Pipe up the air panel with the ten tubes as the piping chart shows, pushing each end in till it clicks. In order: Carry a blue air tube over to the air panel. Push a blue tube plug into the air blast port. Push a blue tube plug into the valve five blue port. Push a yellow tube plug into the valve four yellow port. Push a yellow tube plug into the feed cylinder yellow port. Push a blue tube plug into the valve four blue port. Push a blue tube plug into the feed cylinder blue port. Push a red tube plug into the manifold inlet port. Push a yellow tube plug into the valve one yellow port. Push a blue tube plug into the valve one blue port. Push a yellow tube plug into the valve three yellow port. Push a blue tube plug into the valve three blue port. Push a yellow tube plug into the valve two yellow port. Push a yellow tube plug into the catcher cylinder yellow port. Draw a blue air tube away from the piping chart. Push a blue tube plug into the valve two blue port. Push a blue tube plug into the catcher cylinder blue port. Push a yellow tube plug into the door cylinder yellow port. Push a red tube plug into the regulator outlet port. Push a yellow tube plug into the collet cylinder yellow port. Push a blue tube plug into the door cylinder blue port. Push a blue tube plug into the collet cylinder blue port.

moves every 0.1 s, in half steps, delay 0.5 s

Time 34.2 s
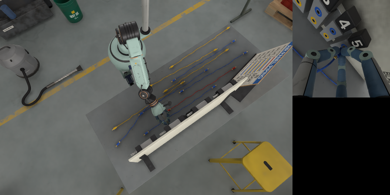C568 R508781315550560438441471424006t500488645i506504644m489509646e461684414

Rt500499501i504502502m497501501
Rt500501500i499500500m501499499
hold
Ri497498499m503498499
Rt500502499i497498498m503498499
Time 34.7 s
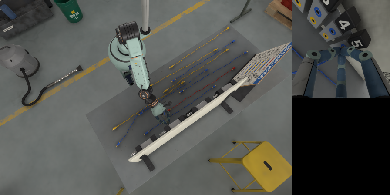C568 R508781315550560438441471424002t500489645i506503644m492505645e461684414

Rt500500502i502501502m499500502
Rt500500501i499500500m500501500
Ri502502501m499501501
Rt500491500i509505501m492505501
hold
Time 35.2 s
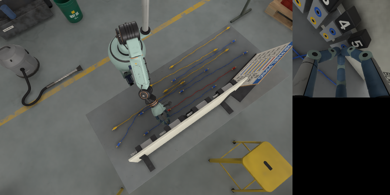C568 R508781315550560438441471424002t500490645i506504645m492505645e461684414

hold
hold
hold
hold
R501502502497500497500
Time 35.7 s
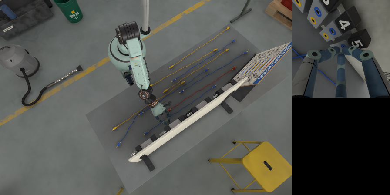C568 R508781315550560438441471424011t500486646i511506646m488507646e461684414

R501506504485502488500
R499510503472504482500
R494510502467506480500
R494510502467506478500
R497512503467506478500
R497512503467504478500
